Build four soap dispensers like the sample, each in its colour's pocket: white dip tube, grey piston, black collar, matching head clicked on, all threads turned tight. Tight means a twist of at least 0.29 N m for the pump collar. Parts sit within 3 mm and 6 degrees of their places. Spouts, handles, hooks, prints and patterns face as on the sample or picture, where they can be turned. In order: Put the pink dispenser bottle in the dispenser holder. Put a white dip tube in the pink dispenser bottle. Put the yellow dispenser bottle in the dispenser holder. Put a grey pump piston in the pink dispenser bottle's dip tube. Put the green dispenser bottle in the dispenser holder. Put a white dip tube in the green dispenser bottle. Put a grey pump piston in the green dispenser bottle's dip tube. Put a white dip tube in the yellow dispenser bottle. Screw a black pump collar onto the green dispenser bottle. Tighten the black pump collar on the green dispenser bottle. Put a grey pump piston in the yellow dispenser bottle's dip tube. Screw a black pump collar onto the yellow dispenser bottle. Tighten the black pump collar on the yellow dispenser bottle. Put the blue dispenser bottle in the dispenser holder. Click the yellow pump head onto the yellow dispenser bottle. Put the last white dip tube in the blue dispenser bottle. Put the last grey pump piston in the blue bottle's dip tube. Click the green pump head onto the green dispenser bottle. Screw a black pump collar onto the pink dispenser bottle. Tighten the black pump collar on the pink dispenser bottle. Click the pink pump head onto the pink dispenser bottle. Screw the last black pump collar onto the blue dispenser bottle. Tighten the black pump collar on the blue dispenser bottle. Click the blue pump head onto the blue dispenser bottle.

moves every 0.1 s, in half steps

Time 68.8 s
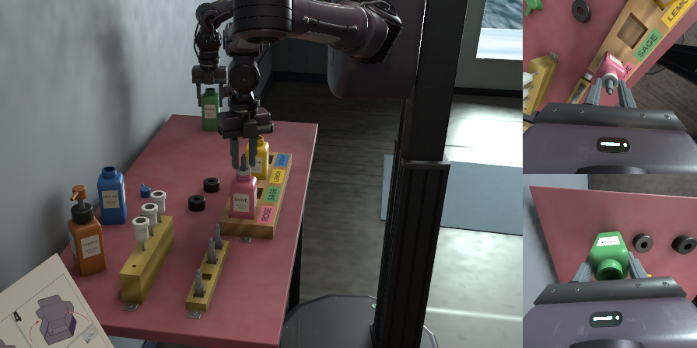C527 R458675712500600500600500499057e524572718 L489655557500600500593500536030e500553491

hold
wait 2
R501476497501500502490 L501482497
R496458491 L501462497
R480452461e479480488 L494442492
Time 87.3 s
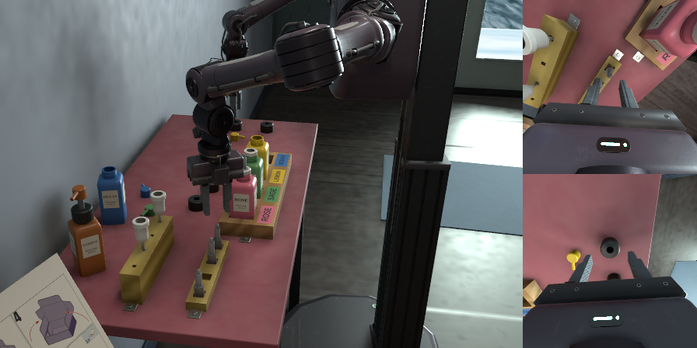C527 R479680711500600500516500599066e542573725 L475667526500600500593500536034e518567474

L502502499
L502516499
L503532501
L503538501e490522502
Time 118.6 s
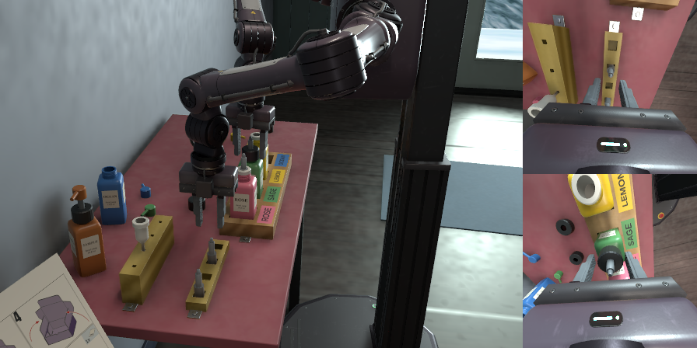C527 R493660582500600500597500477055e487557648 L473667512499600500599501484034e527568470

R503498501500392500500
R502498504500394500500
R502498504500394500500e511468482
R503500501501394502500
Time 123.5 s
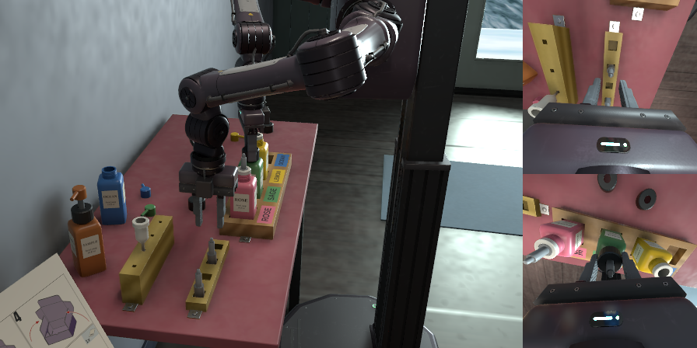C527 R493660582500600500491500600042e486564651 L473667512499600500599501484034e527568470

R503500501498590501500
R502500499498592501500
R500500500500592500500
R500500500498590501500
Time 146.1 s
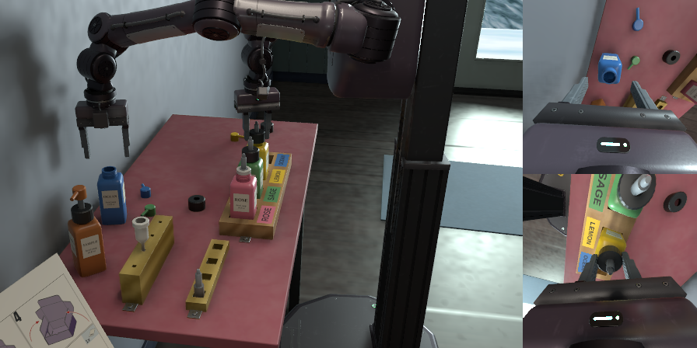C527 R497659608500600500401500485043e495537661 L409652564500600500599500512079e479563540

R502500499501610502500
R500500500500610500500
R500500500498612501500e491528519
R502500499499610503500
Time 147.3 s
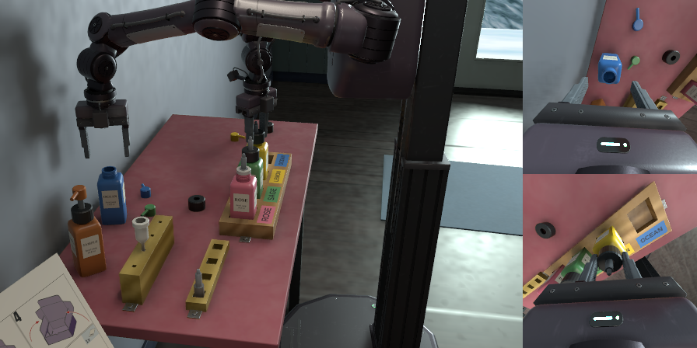C527 R497660607501600500572499569043e490555671 L409652564500600500599500512079e479563540

R500500500501610502500e497524508
R501500502501610502500
R501500502501610502500
R501500502501610502500e499520507
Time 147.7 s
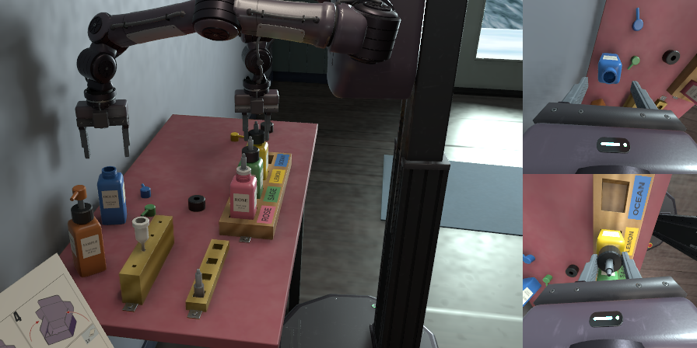C527 R497660608501600500600499493043e489560674 L409652564500600500599500512079e479563540

R501500502501610502500
R503500501501610502500
R503500501501602502512e499510503
R502500499500564500500
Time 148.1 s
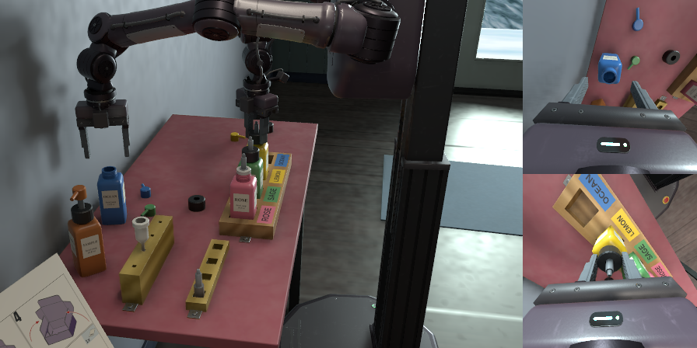C527 R497660608500600500570500428043e489564675 L409652564500600500599500512079e479563540

R502500499500522500500
hold
R503500501501492502500
R503498501500454500500e501486493
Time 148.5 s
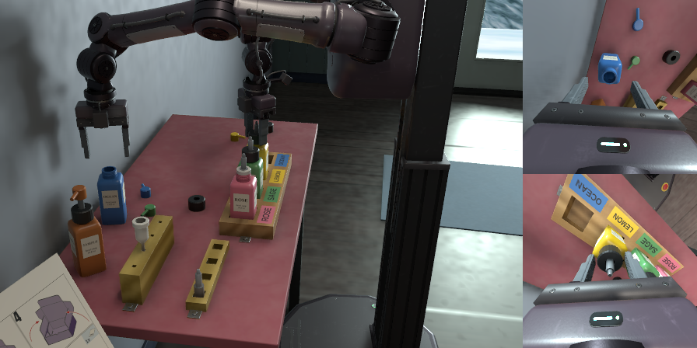C527 R496660608500600500557500418055e489564675 L409652564500600500599500512079e479563540

R503498501500414500500
R503498501500396500500
R502500499500392500500e501478488
R502498499500392500500
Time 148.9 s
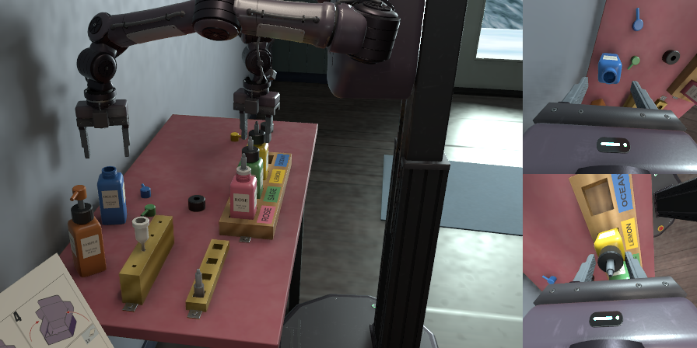C527 R496660608500600500597500477055e489559673 L409652564500600500599500512079e479563540

R503498501500392500500
R503500501500392500500e503476488
R502500499500392500500
R502498499500392500500
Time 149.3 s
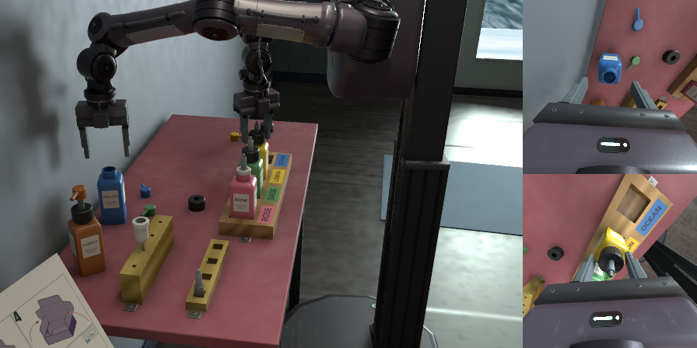C527 R496660608500600500583500556055e490554671 L409652564500600500599500512079e479563540

R503498501500394500500e505472491
R503498501500394500500
R502498499500392500500
R503500501500392500500
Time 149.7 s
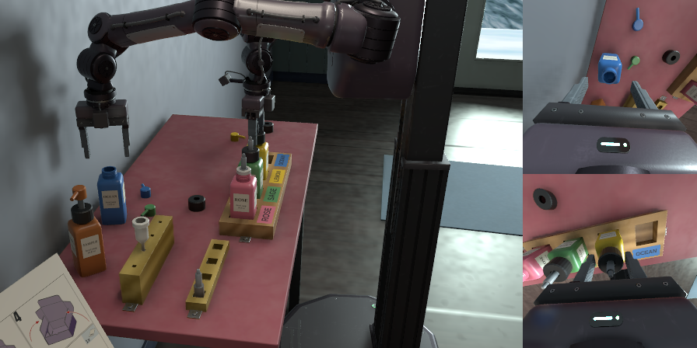C527 R496660608500600500516500599055e491548668 L409652564500600500599500512079e479563540

R503498501500392500500e507474486
R503498501500392500500
R502498499500392500500e508472483
R503500501500392500500
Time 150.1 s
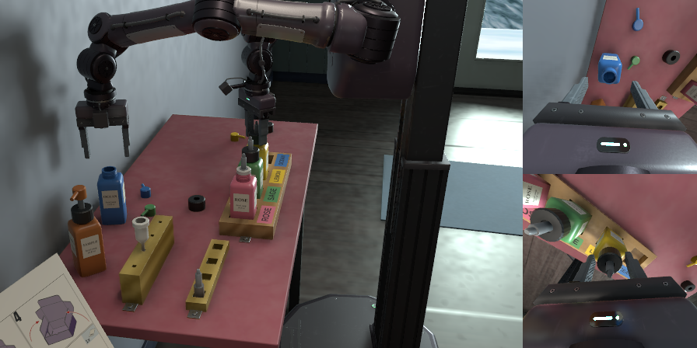C527 R496660608500600501439500579055e493542664 L409652564500600500599500512079e479563540

R503500501500392500500
R502498499500392500500e510474480
R502498499500392500500
R503498501499392498500
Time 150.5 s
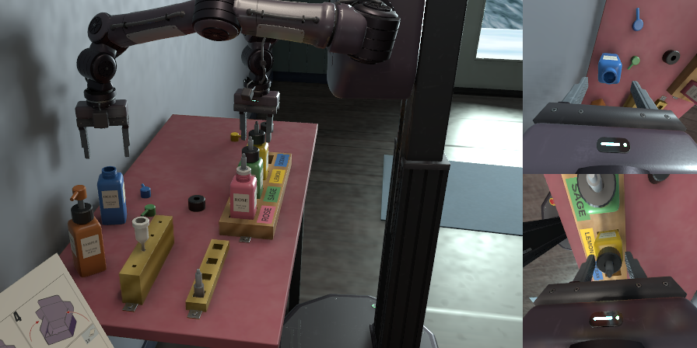C527 R496660608500600500400500508055e495536659 L409652564500600500599500512079e479563540

R503500501499392498500e511476477
R503498501500394500500
R503498501500400500478
R503500501500438500500
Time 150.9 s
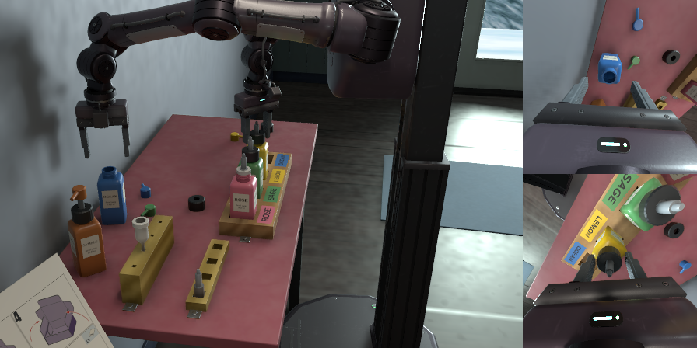C527 R497660608500600500425500434055e498531654 L409652564500600500599500512079e479563540

R502500499500478500500
hold
hold
R503498501
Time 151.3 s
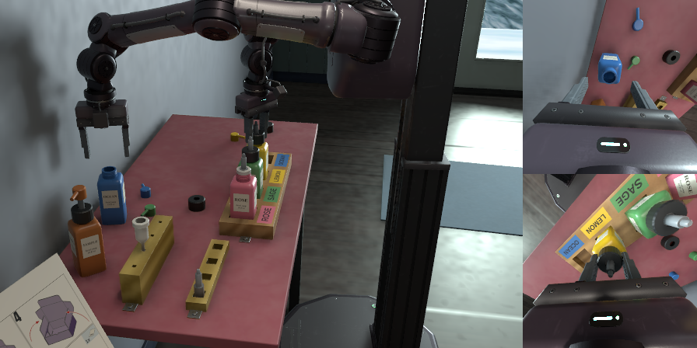C527 R497660608500600500431500427042e498531653 L409652564500600500599500512079e479563540

hold
hold
R503498501500508500500
R503500501500540500500
R503500501500574500500
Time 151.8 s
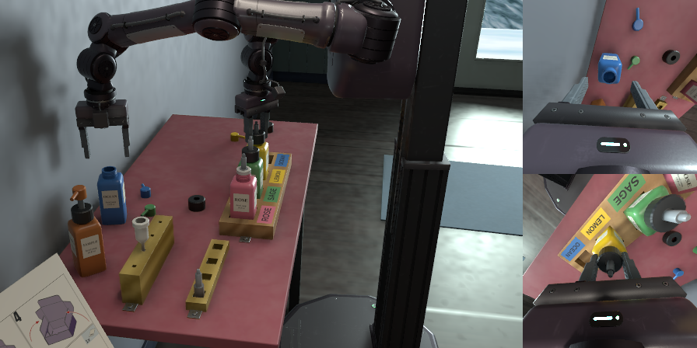C527 R497660608500600501427501432042e497532655 L409652564500600500599500512079e479563540

R500500500499590503500
R500500500499594503500
R500500500498594501500
R500500500500594500500
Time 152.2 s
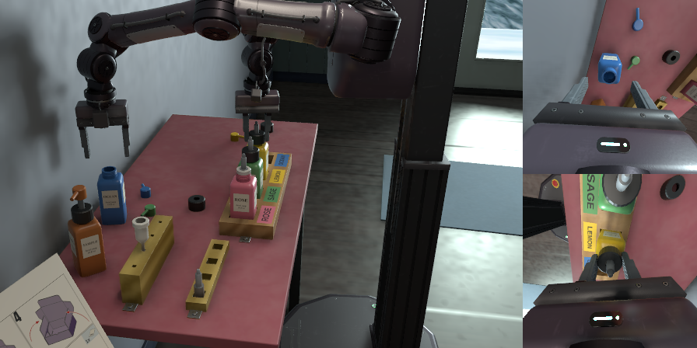C527 R497660608500600500400500493042e495537660 L409652564500600500599500512079e479563540

R502500499501594502500
R502500499499592503500
R501502502499592503500
R500502500499594503500
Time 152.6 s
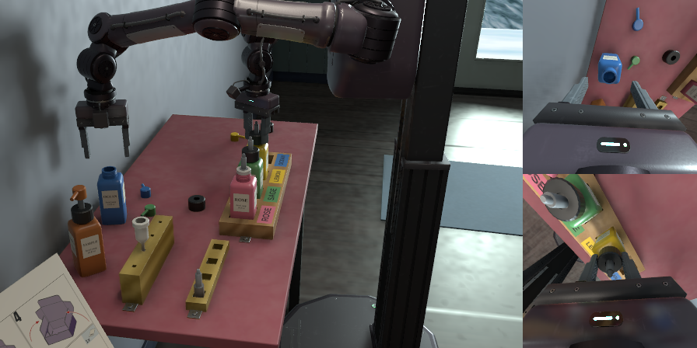C527 R497660608500600500420500560042e492543664 L409652564500600500599500512079e479563540

R500500500501594502500
R500500500501592502500
R501500502499592503500
R501500502499594503500
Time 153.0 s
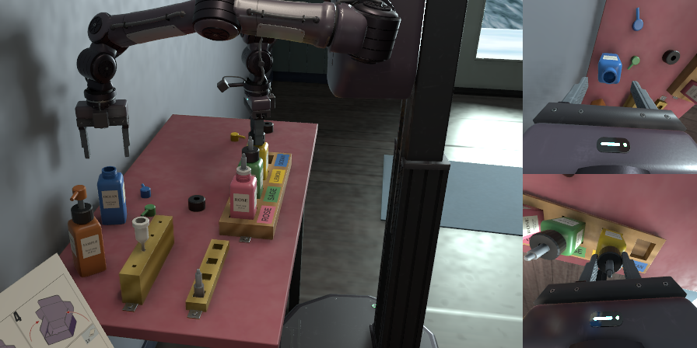C527 R497661608501600500487500599042e491549668 L409652564500600500599500512079e479563540

R500500500501594502500
R500502500501592502500
R500500500501594502500
R500500500501594502500
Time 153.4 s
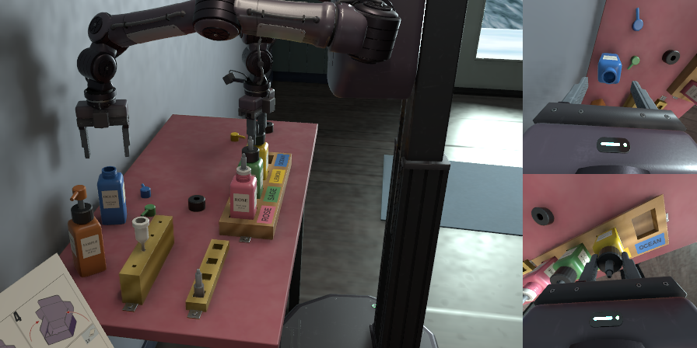C527 R497661608501600500555499583042e490556671 L410652564500600500599500512079e479563540

R500502500501592502500
R501502502499592503500
R501500502499584503500
R500500500501558502500
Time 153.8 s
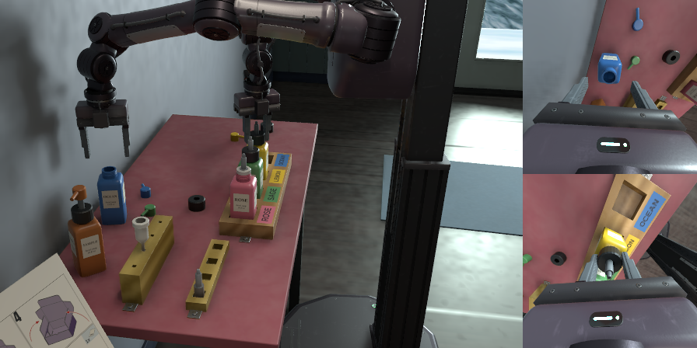C527 R497661608500600500593500537042e489561674 L410652564500600500599500512079e479563540

R500500500501538502500
R500500500501530502500
R503500501501528502500
R501500502501528502500
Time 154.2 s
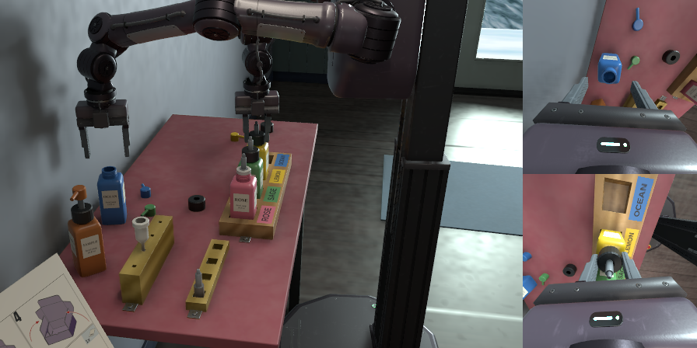C527 R497661608501600500600499505042e489563674 L410652564500600500599500512079e479563540

R501502502501530502500
R501502502501532502500
R503498501500492500500
R502498499
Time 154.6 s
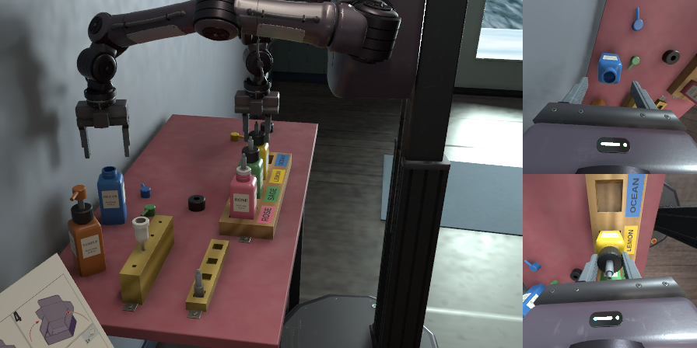C527 R497661608500600500600500496042e489564675 L409652564500600500599500512079e479563540

L504498500
hold
hold
R502500499499504503500
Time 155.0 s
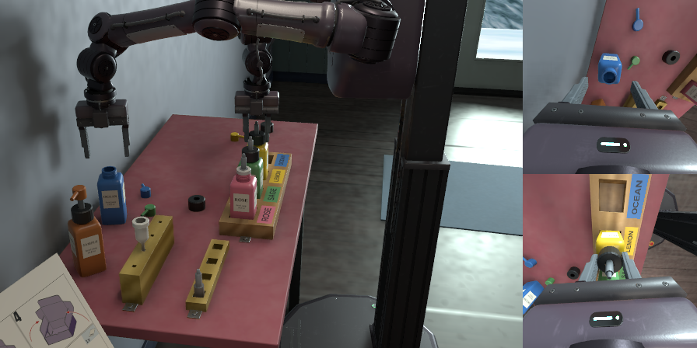C527 R497661608501600500600499498042e489564675 L409652564500600500599500512079e479563540

R502500499499510503500
R502498499501512502500
R503500501500512500500
hold
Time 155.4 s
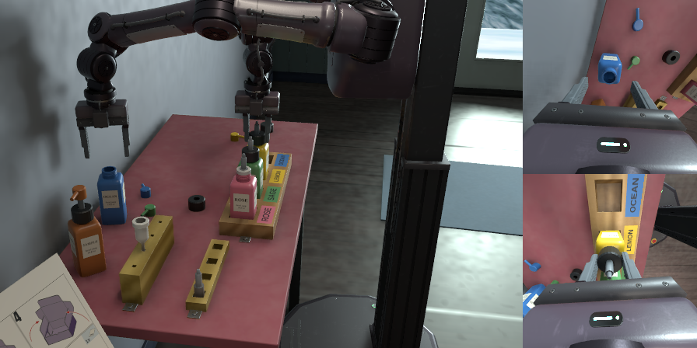C527 R497661608500600500600500492042e489564675 L409652564500600500599500512079e479563540

R500500500
hold
hold
R500500500501508502500
R500500500501510502500
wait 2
R500500500501510502519 L505518497
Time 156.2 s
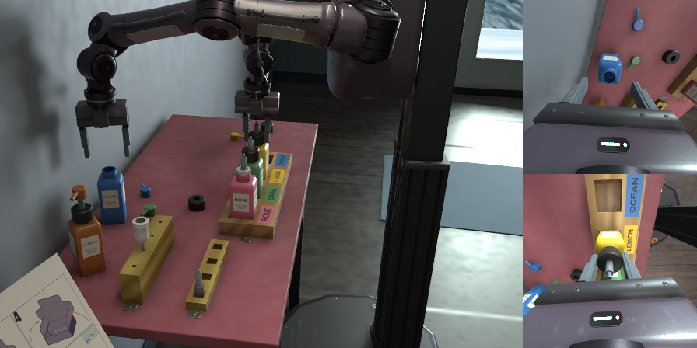C527 R497661608500600500600500491042e489565675 L409652564500600500599500512079e479563540

L505538496
L505552496500498500500
L504554498
L504554500
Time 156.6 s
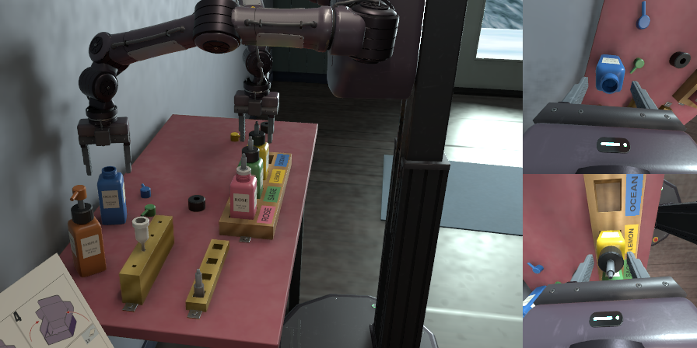C527 R496661608500600500599500488061e489565675 L409664563501600500599499513079e479570541

R504498500 L505552502
L506548499e503548525
L506538499e505544524
L506520499
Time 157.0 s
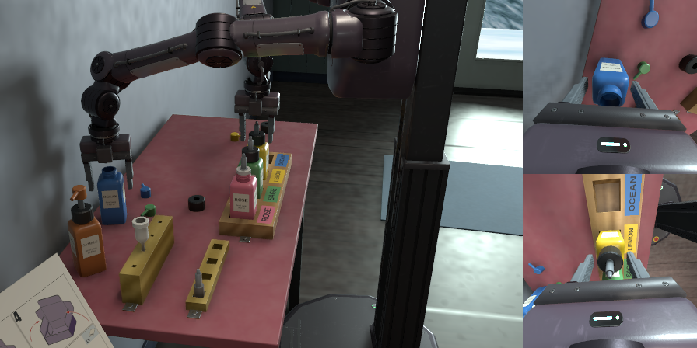C527 R497661608500600500599501487061e489565674 L410674563501600500599499513079e479578544

hold
hold
L506498499500500500470
L506498499
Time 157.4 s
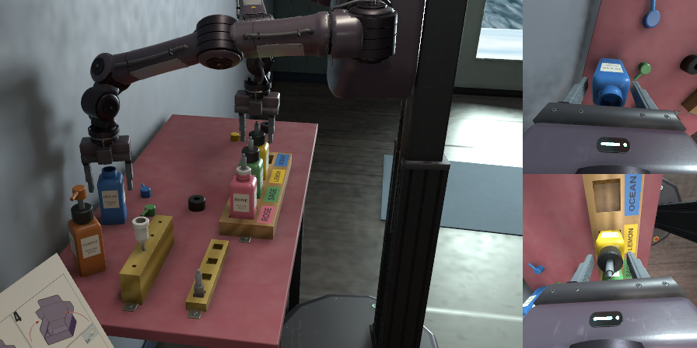C527 R497661608500600500599501487061e489565674 L409674563501600500599499513079e479579545

hold
hold
hold
hold
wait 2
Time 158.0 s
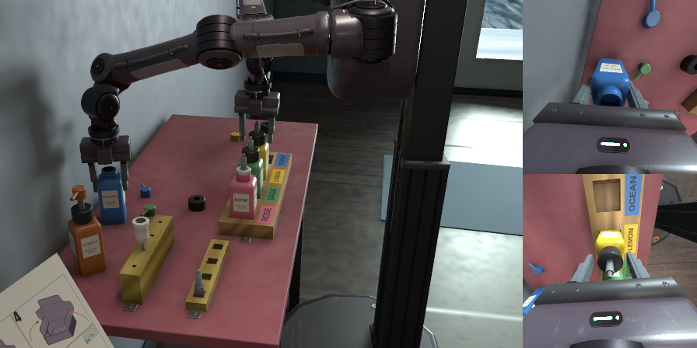C527 R497661608500600500599500487061e489565674 L409674563501600500599499513057e479579545

L506498499501500502490
R503496501 L506494499
R502478499e504468503 L506478499500500500500
R500460504498498501500e511448504 L510460507
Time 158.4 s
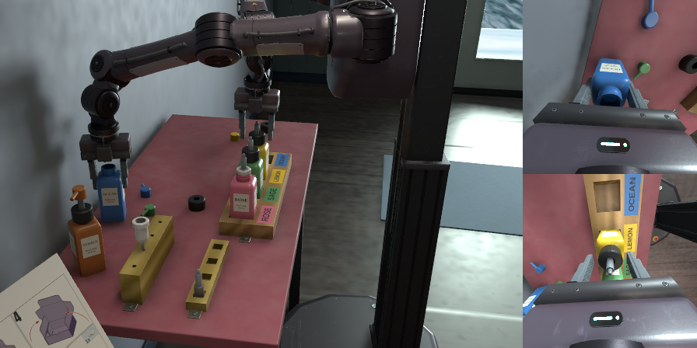C527 R497658608499600500599501487061e489562674 L409671564500600500599500513057e479577544

R496454530500490500500e521448536 L520452537500502500500
R491460561500480500488 L530452570500504500500
R482488590500466500500 L541460593498506501500
R477520608500456500500 L550470602498506501500
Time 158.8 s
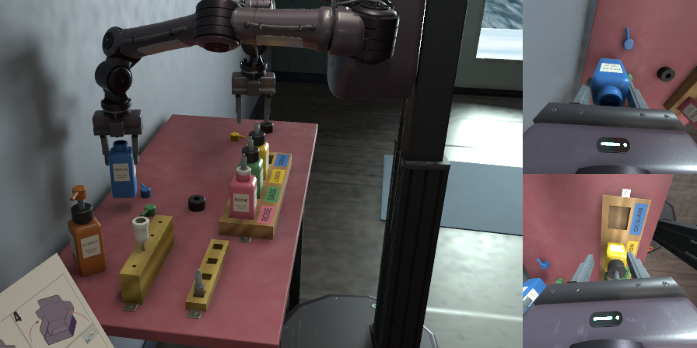C527 R493653623499600500600501507057e496554687 L416662580499600500600501509057e479570544

R475538613500450500500 L556478602499506498500
R476542610500444500500e560514578 L561480597501508497500
R476544606500440500500 L569482591502508499500
R476544604501438502500e561534564 L575484586501508502500
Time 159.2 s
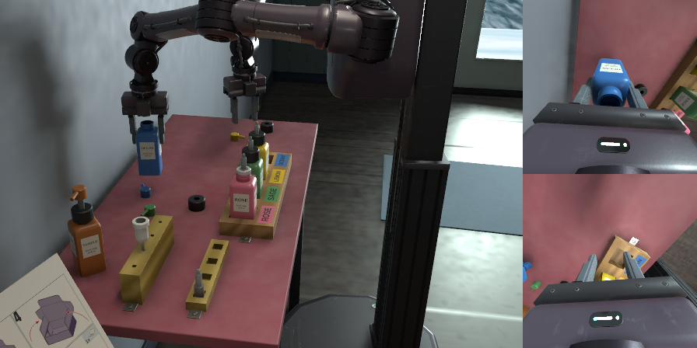C527 R487663647500600499588500548049e510558706 L429658601500600500600500504057e480567550

R477546603503438501500e562552562 L582486581500508500500
R478548605503438501500e561552551 L586488577500510500500
R476548606501442502500e558542539 L591490568502510499500e507480525
R477546601501448502500e548536528 L598490563502510499500e509474529
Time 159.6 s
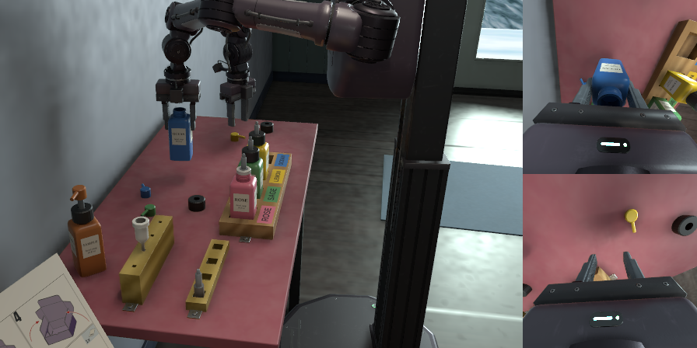C527 R482674671500600499559501581049e524568718 L448656619500600500600500497057e481563555

R481540588503458501500e535530519 L602492554500508500500e508486527
R485534573501468502500e520518510 L606494548500508500500e507498523
R489524552500478500500 L608496538499508498500e506502522
R491514533500488500500 L610498533501508497500e506502522
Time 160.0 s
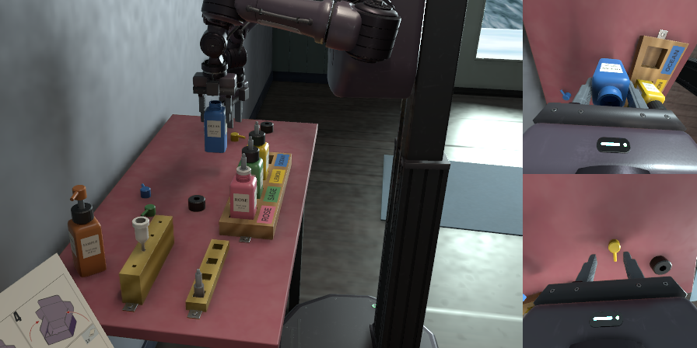C527 R478681686500600499540501591049e531572721 L471655629500600500600500490057e482561560

R495506518501494502500 L614502526502508499500e510488526
R500502509 L612506518500506500500e513488532
R502500504 L602510510500504500500e508504527
L584514505500504500500e506514522
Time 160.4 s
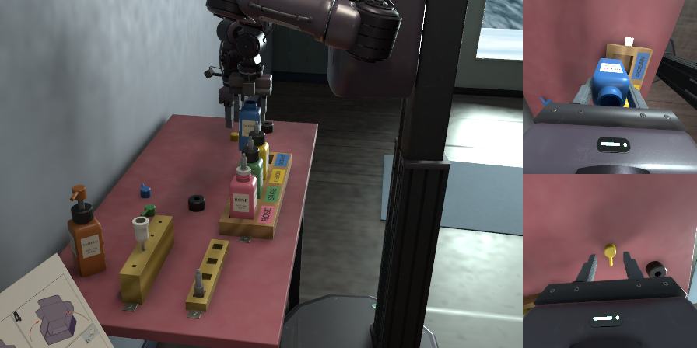C527 R478682688499600499539501592049e531572722 L494657634499600500599501486057e484560565

L557518500e504516518
L534518497499502498500e504512514
L517514499
L508510498
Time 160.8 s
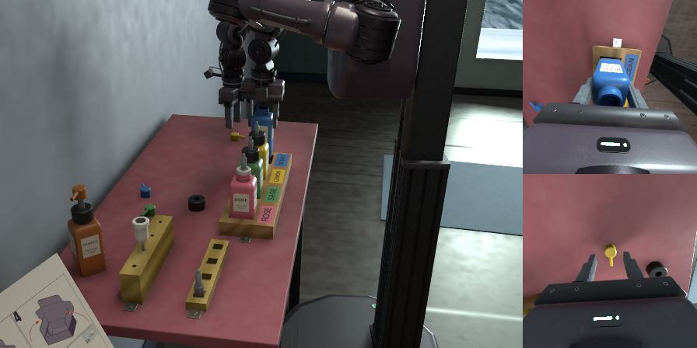C527 R478682688499600500539501592049e531573722 L501661634500600499599500485057e485562568

hold
hold
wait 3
R503498496 L498500496
R502498495 L497500495
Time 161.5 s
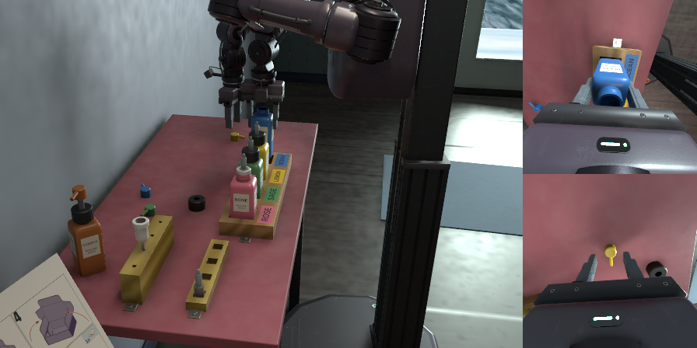C527 R478682688499600499539501592049e531573722 L501662634500600499599500485057e485563568

hold
hold
hold
hold
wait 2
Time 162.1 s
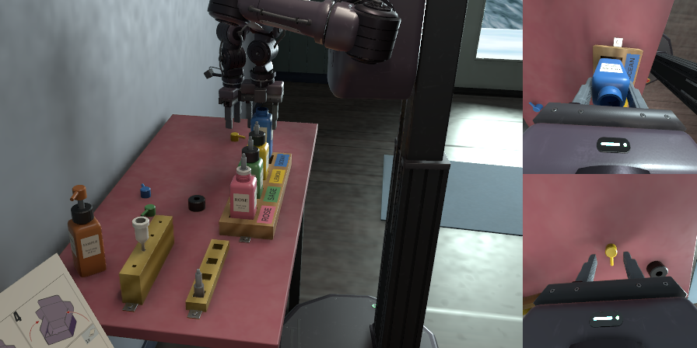C527 R478682688499600499539501592049e531573722 L500662633500600499599500485057e485563568

L504506498503500501500
L506514499
L506520499
L504522498
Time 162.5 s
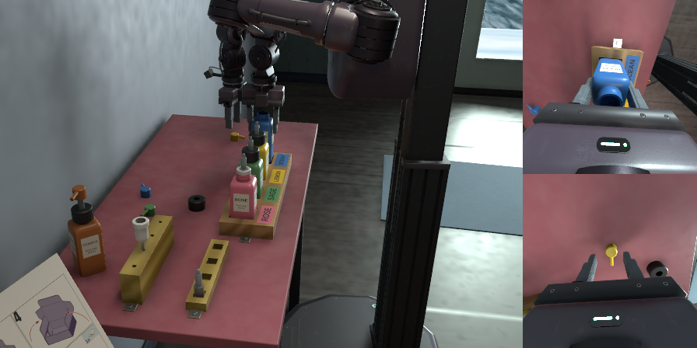C527 R478682688499600500539501592049e531573722 L501665633500600500599500485057e485565568

L502524499
L501526497
L501524497
L504522498
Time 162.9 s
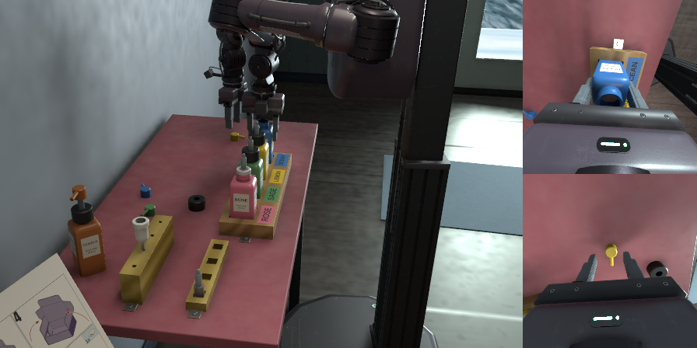C527 R478682688499600500539501592049e531573722 L501670633500600500599500485057e485568569

L504512498
L501502497
hold
hold
R505516497 L502498499500500500518
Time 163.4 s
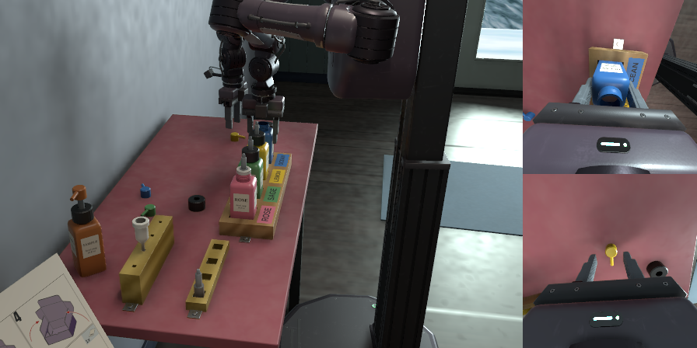C527 R478682688499600500539501592049e531573722 L501672633500600501599500485057e485569569

R508532498502500499500
R506538499e488524493
R504538498
R504536498
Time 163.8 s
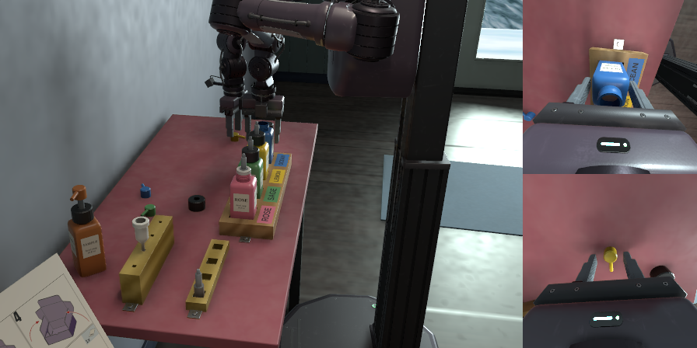C527 R479690688500600500539500592049e529577721 L501672634500600500599500485075e485569570

R502528499 L503500496
R501514497
hold
hold
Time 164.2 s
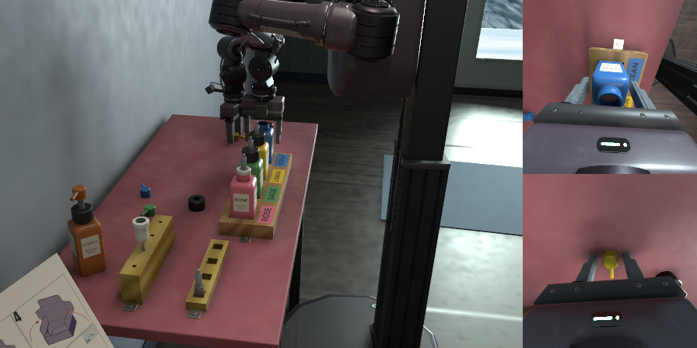C527 R479694687500600500539500592049e527578720 L501672633500600500599500485075e485569569

R504496498500500500465
hold
R502498499
hold
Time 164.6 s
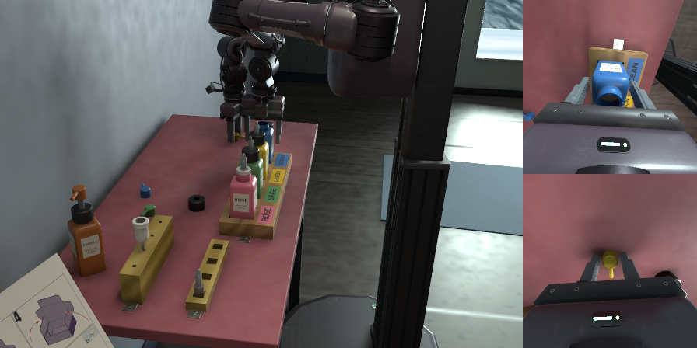C527 R479694688500600500539500592032e528578720 L501672633500600500599500485075e485569569

hold
hold
hold
hold
R501478497 L501480497
